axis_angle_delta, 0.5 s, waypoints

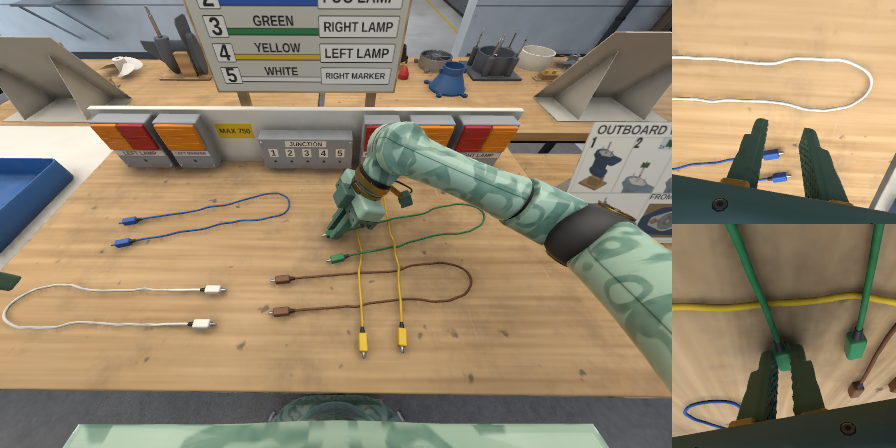R 479 2 19, -14 47 -87, -96 -28 1, 13. L 323 470 126, 15 -3 -99, 20 98 0, 29. Base. Head 0 53. Camera 191 0 428, 60 0 -80, 0 -100 0

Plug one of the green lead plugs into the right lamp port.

right position: 2.2 -5.0 5.8; rotation: 0.00 -0.03 -1.00 15.8; gripper: 0.0
left position: 0.0 0.0 0.0
base: 0.0 0.0 0.0
